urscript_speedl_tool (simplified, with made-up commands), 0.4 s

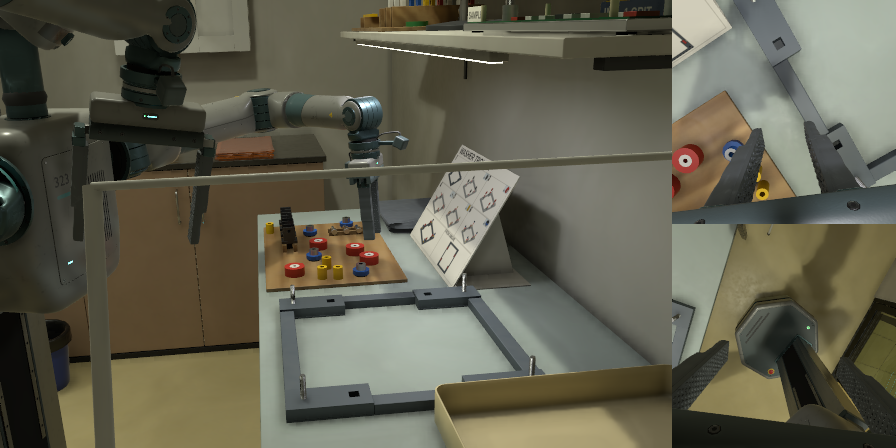R -256 239 779, -20 98 3, -91 -18 -36, 128. L 68 436 1376, 7 100 -6, -28 -3 -96, 48. Base. Camera 594, -1 29 96, 100 3 0

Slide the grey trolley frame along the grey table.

right: speedl(in_tool([0.001, 0.001, 0.000, 0.00, 0.00, 0.00]), a=5)
right: rq_move(0)
left: speedl(in_tool([0.022, 0.069, 0.166, 0.10, -0.15, -0.69]), a=5)
left: rq_move(160)
set_base([0.000, 0.000, 0.000])
